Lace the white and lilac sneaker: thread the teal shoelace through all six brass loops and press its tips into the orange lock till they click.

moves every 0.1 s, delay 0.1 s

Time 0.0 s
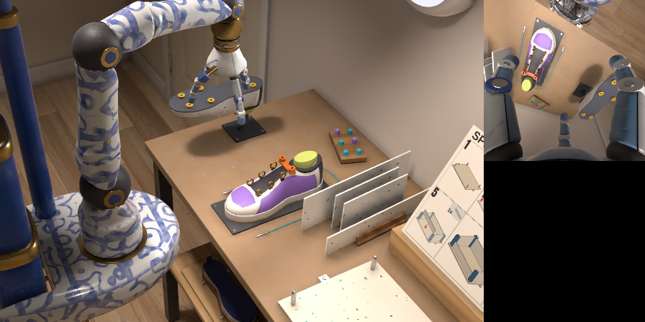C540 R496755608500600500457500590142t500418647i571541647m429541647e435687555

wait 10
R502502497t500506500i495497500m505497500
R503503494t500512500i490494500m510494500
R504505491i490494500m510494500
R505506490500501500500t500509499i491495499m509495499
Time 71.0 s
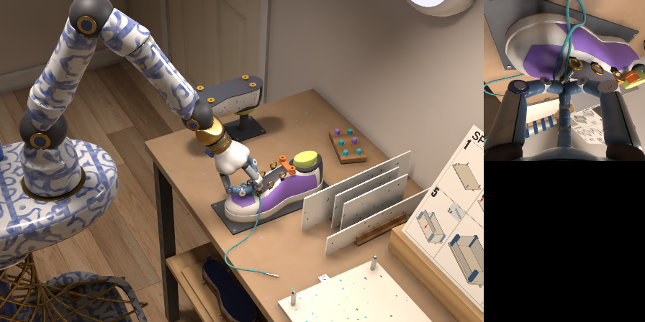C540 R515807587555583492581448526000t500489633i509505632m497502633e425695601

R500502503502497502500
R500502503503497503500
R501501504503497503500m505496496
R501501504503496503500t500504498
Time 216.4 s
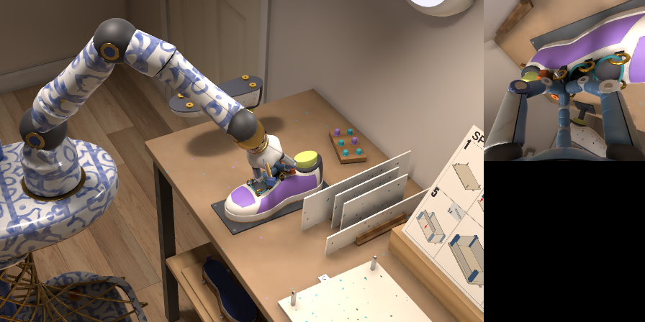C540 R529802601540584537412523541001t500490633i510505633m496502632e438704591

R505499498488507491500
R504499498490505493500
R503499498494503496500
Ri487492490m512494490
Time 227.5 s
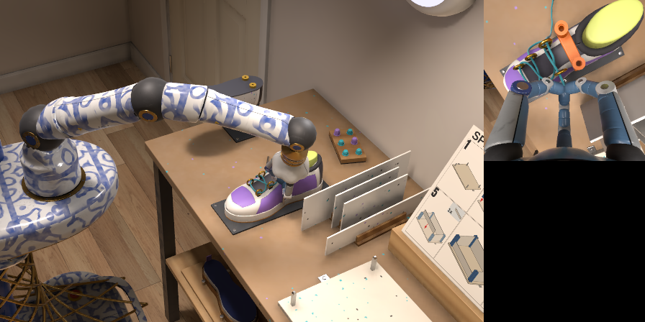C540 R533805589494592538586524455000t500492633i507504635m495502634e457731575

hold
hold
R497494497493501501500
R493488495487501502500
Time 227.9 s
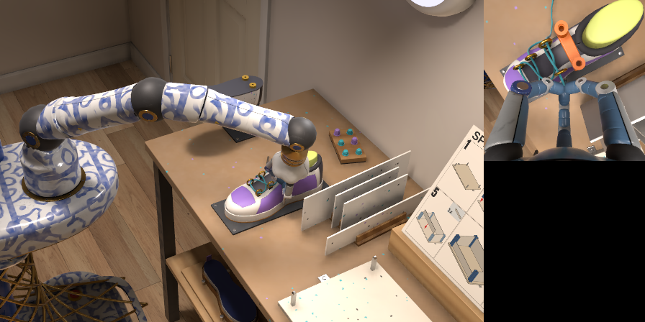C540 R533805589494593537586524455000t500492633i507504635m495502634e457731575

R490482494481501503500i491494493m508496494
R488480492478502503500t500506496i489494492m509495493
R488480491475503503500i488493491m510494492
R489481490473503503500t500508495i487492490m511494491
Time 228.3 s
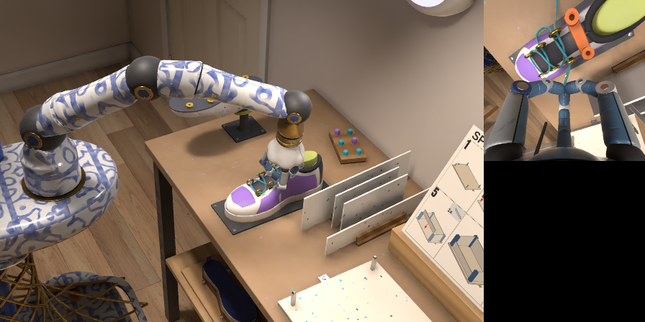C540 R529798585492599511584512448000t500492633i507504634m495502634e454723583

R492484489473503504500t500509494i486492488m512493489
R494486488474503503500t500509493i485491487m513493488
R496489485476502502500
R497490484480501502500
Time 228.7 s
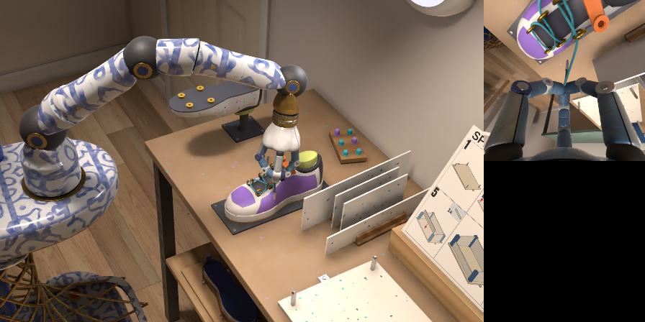C540 R526791579489596475582494443000t500492633i507504634m495502634e452717595

R496491484486501502500
R496490484491501501500
R495490485t500508494i487492489m512494490
R496492488t500505497i490494493m508496494
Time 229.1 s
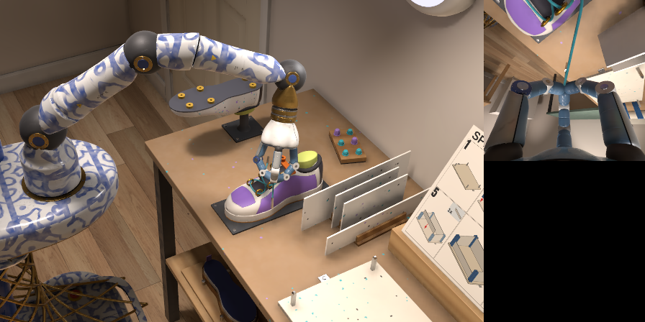C540 R524787571488590458581485444000t500492633i507504634m495502634e452717599

R497495492i492495494m507496495
R499498497
Rt500505497
hold
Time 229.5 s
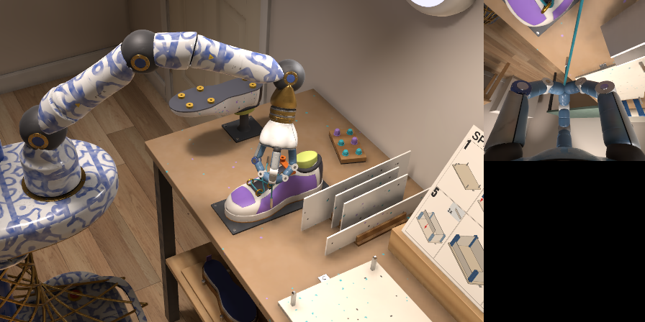C540 R523785569487590458581485444000t500492633i507504635m495502634e451716598

hold
hold
hold
hold
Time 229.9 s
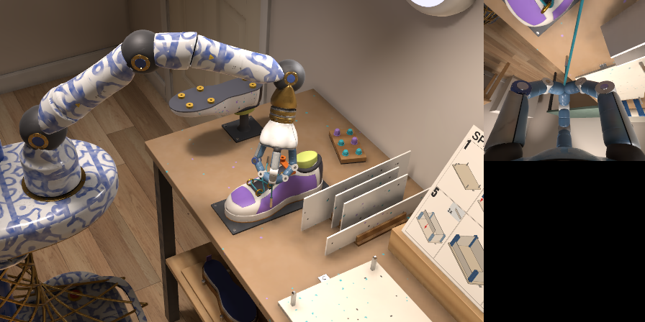C540 R523785569487590458581485444000t500492633i507504635m495502634e451716598

hold
R502510496503494500500
R505521492506488501500
R506530487509483501500i491494493m508496494
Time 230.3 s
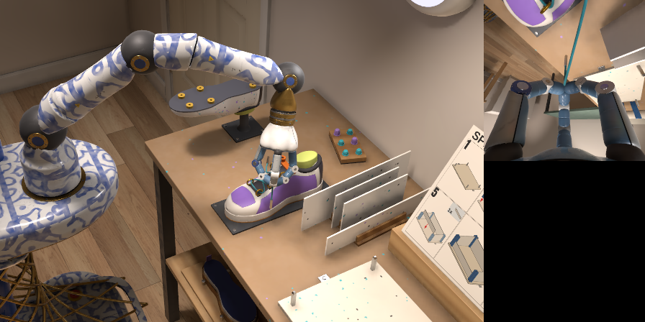C540 R524788568489591460584487448000t500492633i507504635m495502634e451716597

R507535485511480500500t500506496i490494492m509495493
R507537485511478499500i488493491m510494492
R507536487511478499500t500508495i487493490m511494491
R504532494510481499500t500509494i486492488m512493489e498505475
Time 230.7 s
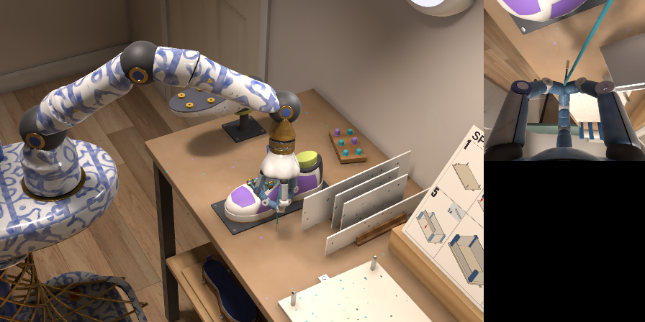C540 R527803562498596472596494472000t500492633i507504634m495502634e451717590

R501525500509484498500t500509493i485491487m513493488
R498520507508488499500
R496516513508492500500
R496516516508495501500t500508494i487492489m512494490
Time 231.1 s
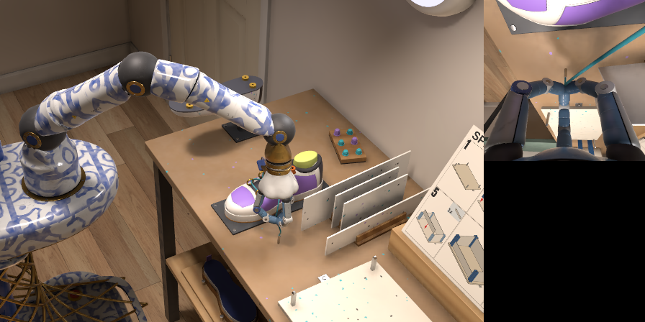C540 R528813564503599484600496492000t500492633i506504634m495502634e451719581

R495516516508496501500t500505497i490494493m508496494
R496518514508497501500t500504497i492495494m507496495
R496519512507499501500
R497518508506500502500
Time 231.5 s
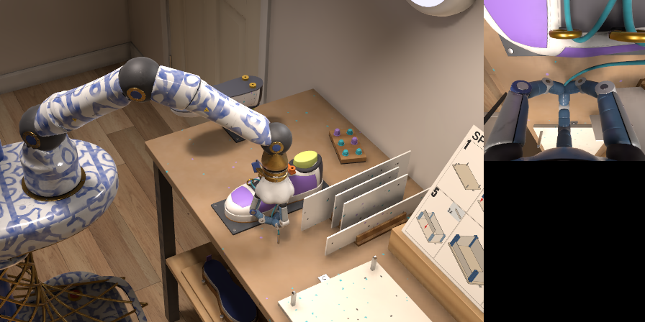C540 R526820570502600495600498497000t500492633i507504635m495502634e451721579

R498514506504500502500
R499508503t500501498i496498495m503499496
R500503501501500500500t500495499i503502497m495504498
Rt500491500i508505498m490507499
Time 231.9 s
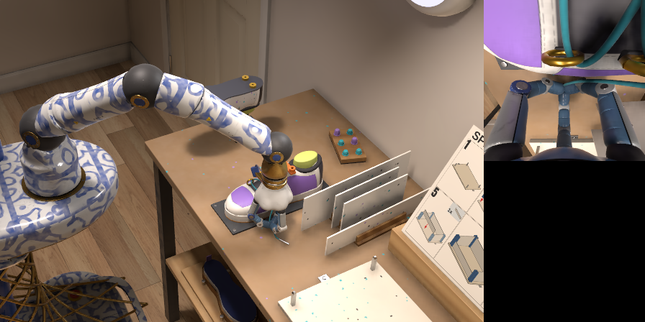C540 R525825573500600500600500497000t500491632i507504634m495502633e453724577

Rt500491501i509505499m490506500
hold
Rt500498500
hold
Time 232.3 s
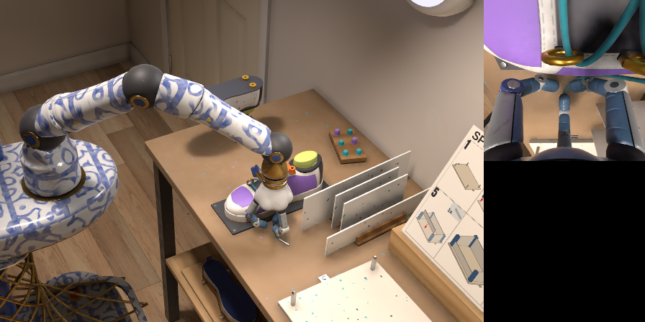C540 R525825573500600500600500497019t500482633i515509632m485508633e453724577

hold
hold
hold
hold
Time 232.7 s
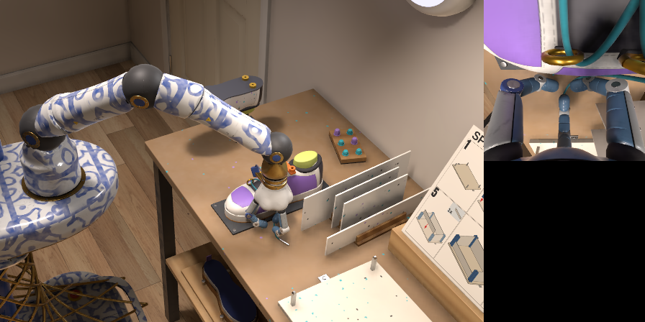C540 R525825573500600500600500497020t500482633i516509632m485509633e453724577

hold
hold
hold
R499490497500503500500
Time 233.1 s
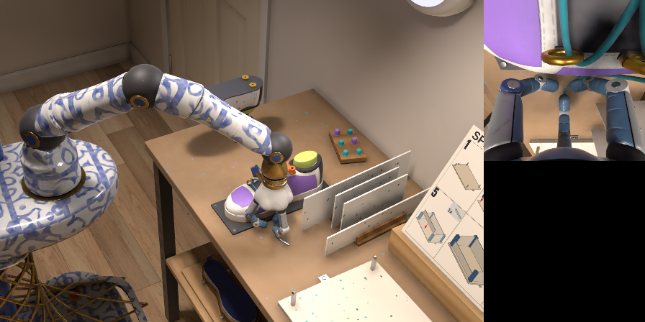C540 R525825573500600500600500497020t500482633i516509632m485509633e453724577

R498479493500507500500
R497474491500514500500
R497475490500520500500
R498480492500528500500
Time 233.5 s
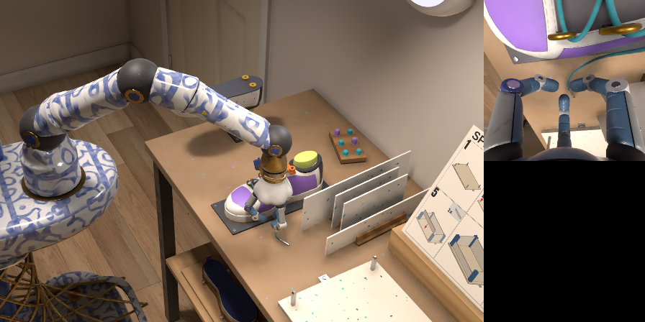C540 R524817570500600500598500483020t500482633i516509632m485509633e451721577

R499485494500536500500
R501492497500541500500
R501497498500544500500
R501499498501546500500
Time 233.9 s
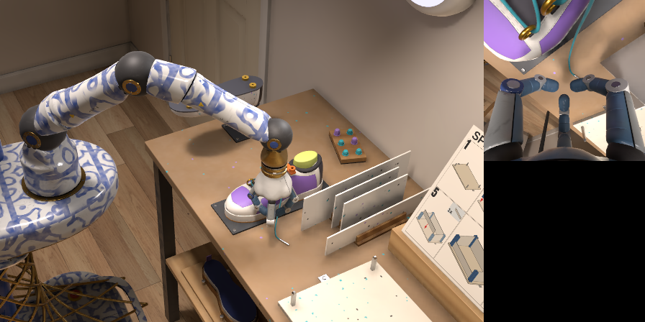C540 R524812567500600500576500435020t500482633i516509632m485509633e450718580

R501499498501547500500e502501506
R501499498500547500500
R501499499500546500500
R501499499500546500500
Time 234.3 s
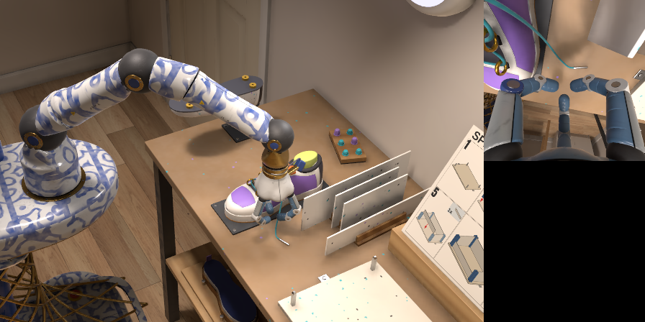C540 R524812567500600500518500402020t500482633i516509632m485509633e451718583

R501499498500547500500
R501499498500547500500
R500499498500546500500
R500499498500546500500
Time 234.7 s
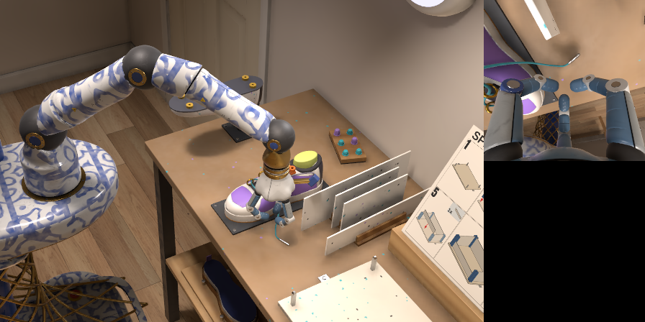C540 R525811566500600501453500412020t500482633i516509632m485509633e452719588

R501499499500547500500
R502502500500547500500
R503505500499546500500e505505507
R505508501499545500500
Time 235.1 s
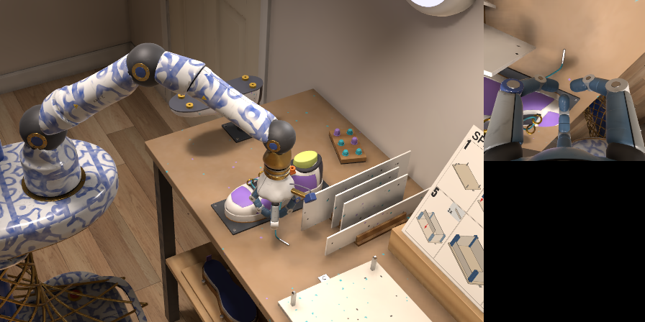C540 R525812566500600501408500461020t500482633i516509632m485509633e454720592

R505511502500542500500
R506514505500536500500
R505512504500529499500
R503507503500517499500
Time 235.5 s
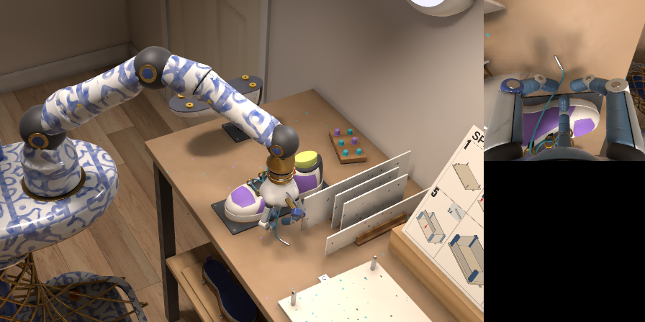C540 R528817567499600500401499517020t500482633i516509632m485509633e457724595

hold
R500500500
hold
R500500500
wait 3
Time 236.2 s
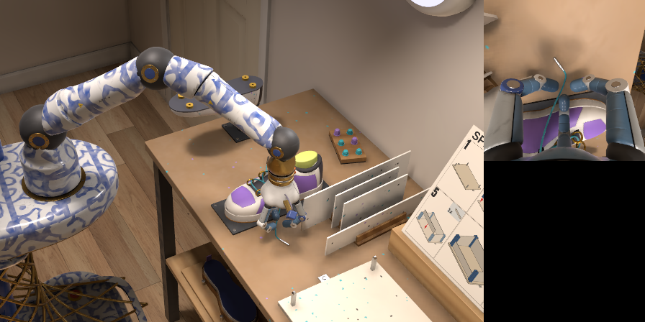C540 R528818567500600500404500527020t500482633i516509632m485509633e458725596

hold
R505501496500510501500e509513510
R509501492500520501500e519531527
R511501493500520500500e521539533
R509499496500515499500e516535527
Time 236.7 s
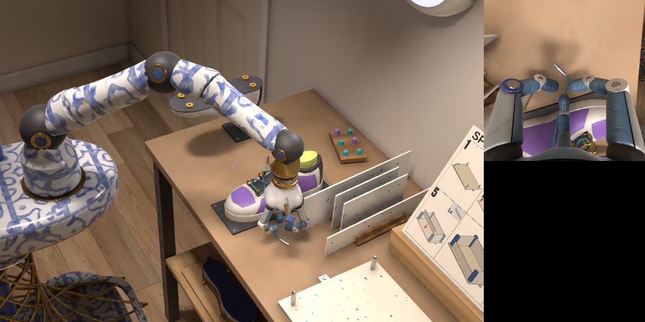C540 R530818565499600500410499544020t500482633i516509632m484509633e461731601

R506499496500511499500e514535520
R504501493500511500500e514546518
R504501496500509500500e515561515
R505500500e511558508
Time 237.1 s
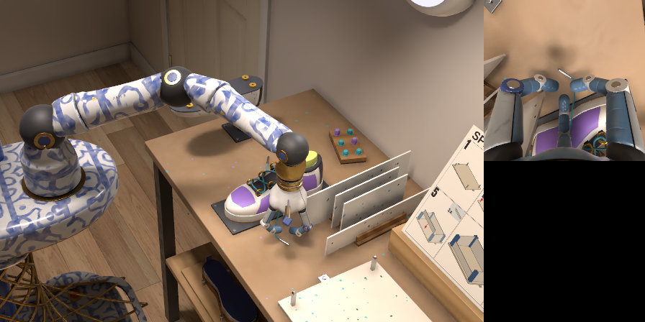C540 R533818563500600500419500559020t500482633i516509632m484509633e468747611

R503500503e506541502
hold
hold
hold
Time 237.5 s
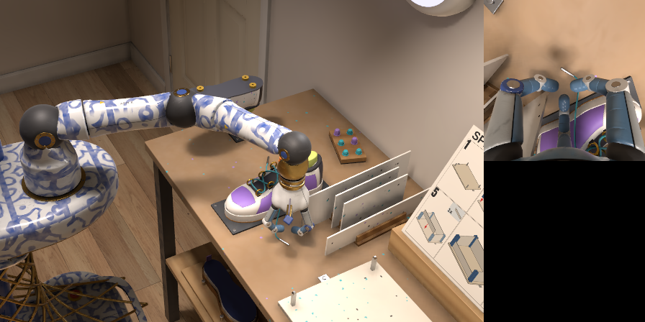C540 R534818563500600500420500560020t500482633i516509632m484509633e471764613

hold
R500500500
hold
R500502500e500497500
R500503500e499494501
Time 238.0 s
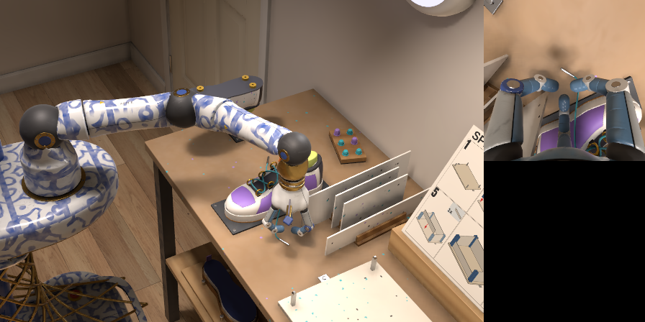C540 R534818563500600500420500560020t500482633i516509632m484509633e471764613

Re499497501
hold
hold
hold
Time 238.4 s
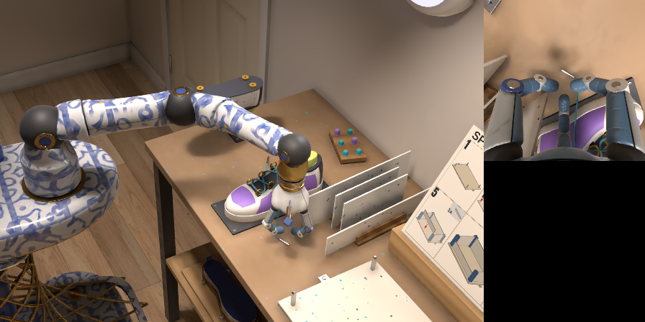C540 R534819563500600500420500560020t500482633i516509632m484509633e470763613

R494499501500490500500
R488499502500478500500
R485498503500468500500
R486498503499462500500e499500514
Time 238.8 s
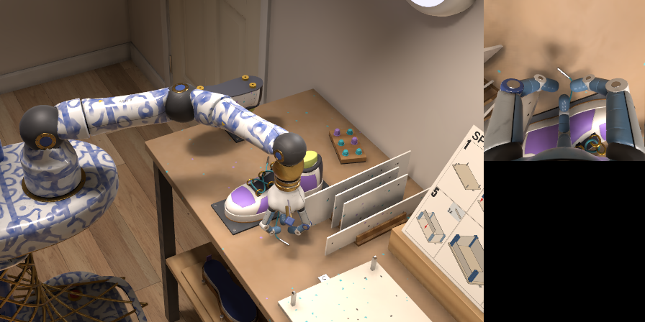C540 R531819564500600500409500543020t500482633i516509632m484509633e470762616

R488498502499458500500e498502513
R491499503499456500500e499499509
R496500504500456501500e499497504
R500500503500458501500e500498500
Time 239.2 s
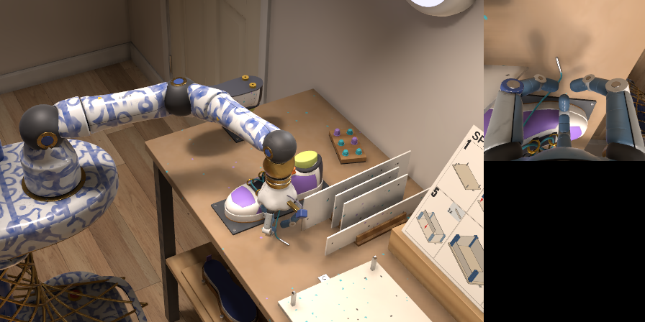C540 R526818565501600500401501483020t500482633i516509632m484509633e469762622

R503500502500464500500
R504500502500472500500
R503499502500484500500
hold
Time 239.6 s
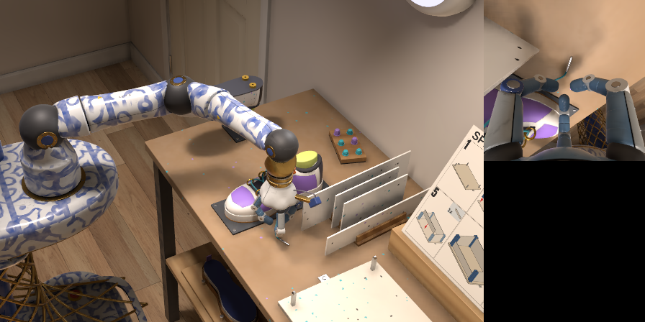C540 R528818566500600500420500440020t500482633i516509632m484509633e468761622

hold
R500500500500500500500
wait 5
R499508499500501500500e500508502
R499515499e502512500
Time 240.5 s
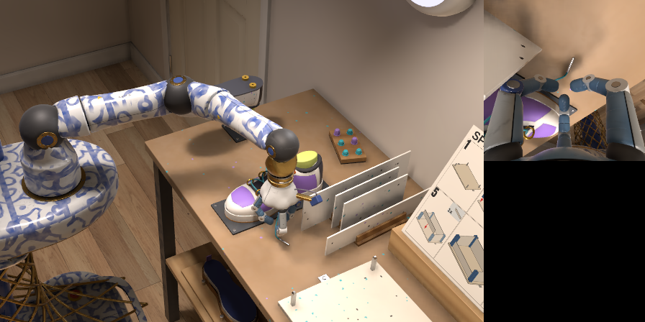C540 R528818566500600500421500438020t500482633i516509632m484509633e468761622

R500520499500502500500
R500519499
R499517500
R500513500
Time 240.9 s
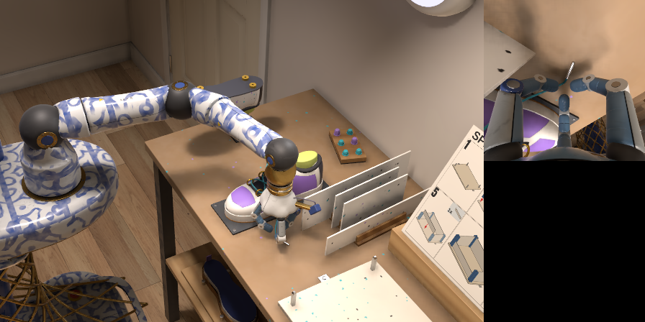C540 R527825566500600500420500440020t500482633i516509632m484509633e469765622

R500509500
R500506500
R500505500
hold
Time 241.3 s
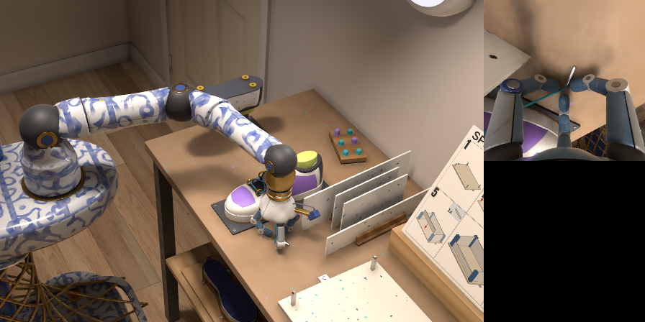C540 R527829566500600500420500440020t500482632i516509632m485508632e469767622

Ri499500501m499501501
hold
R500504500500501500500m499501502
R500502500500502500500t500499502i500500502
R500500500500502500500
R500501500500502501500
R500503500
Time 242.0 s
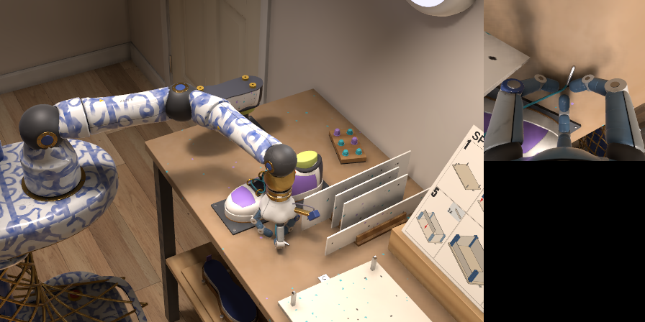C540 R527829566501600500419500442019t500482633i515508632m485509632e469766622

R500503500500500500500m499501501
Ri501501501
Rt500505500i495498500m504498500
hold
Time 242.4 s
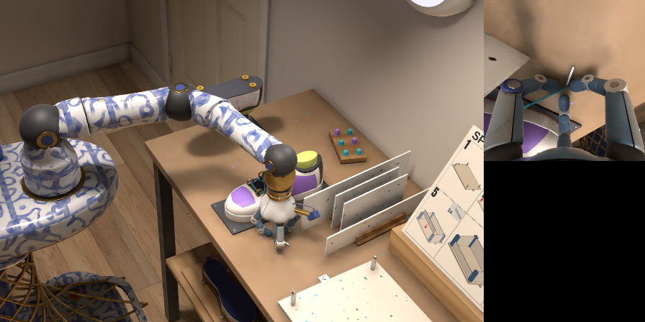C540 R527829566500600500418500442019t500482633i515508633m485509632e469766622

hold
Rt500504500i496498500m504498500
Rt500504500i496498500m504498500
Ri496498501
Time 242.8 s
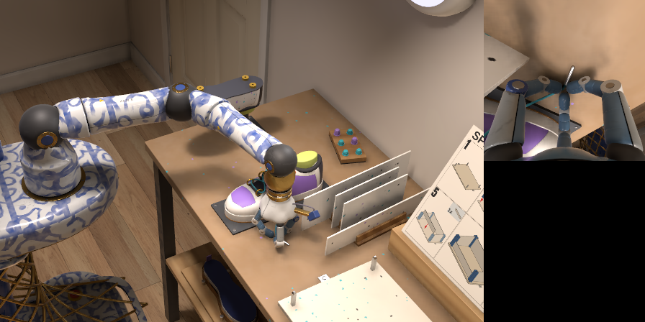C540 R527829566500600500418500442009t500488632i510506632m489507632e469766622

Rt500504501i497498501m503498501
Rt500504501i497498501m503498501
Rt500504501i496497501m504498501
Rt500505500i496497500m504497500
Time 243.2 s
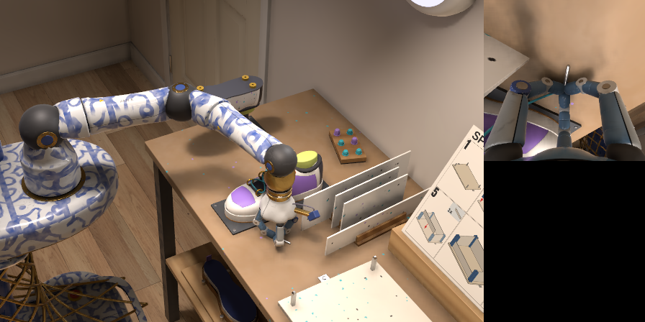C540 R528829566500600500418500442001t500492633i507505633m492505633e469766622

Rt500500499i499499499m505497499
Rm503498499
Rt500505496i494496495m506496495
Rt500509494i490494492m510495492
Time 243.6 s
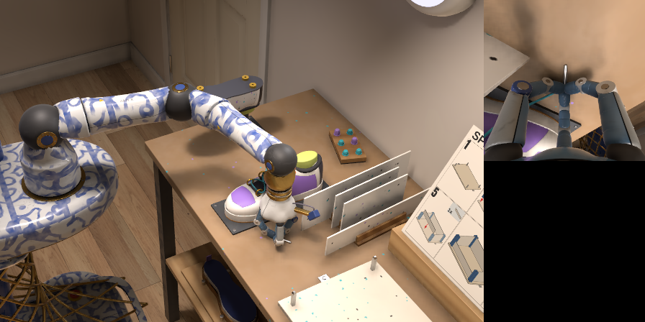C540 R527828566500600500418500442000t500491633i507504633m493504633e469766622

Rt500512493i487492490m513493490
Rt500511493i487492490
R500495500
R500482500e500494499
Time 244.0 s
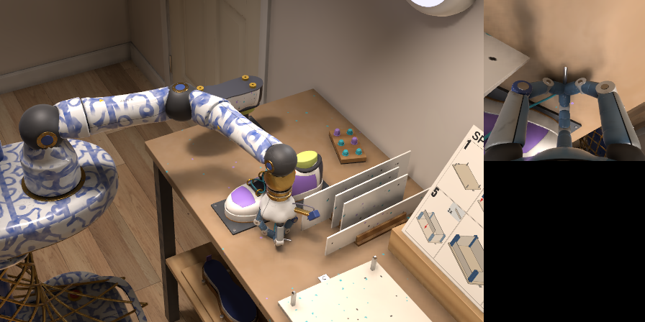C540 R527828566500600500418500442000t500493633i506504633m494504633e469766622

R500469500e499489499
R500463500
R500471500
hold
